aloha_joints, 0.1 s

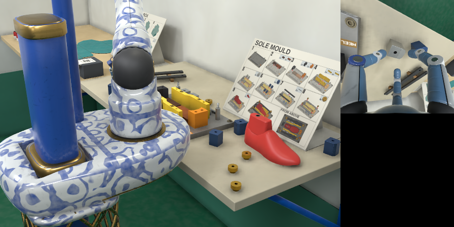R joints -65 57 2 69 4 41 -19, 306 595 905, 3 24 -97, 13 96 24, 54, tips 0 -35 147, 30 18 147, -30 18 147. Torso joints 592. Base. Camera -401 -962 1487, 47 79 -40, 86 -51 -1
[-1.137, 0.987, 0.028, 1.201, 0.069, 0.722, -0.338, 0.38, 0.000, -0.035, 0.147, 0.030, 0.018, 0.147, -0.030, 0.018, 0.147, 0.592, 0.000, 0.000, 0.000]

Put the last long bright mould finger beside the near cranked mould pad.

[-1.132, 1.015, 0.034, 1.207, 0.070, 0.682, -0.344, 0.38, 0.000, -0.035, 0.147, 0.030, 0.018, 0.147, -0.030, 0.018, 0.147, 0.591, 0.000, 0.000, 0.000]
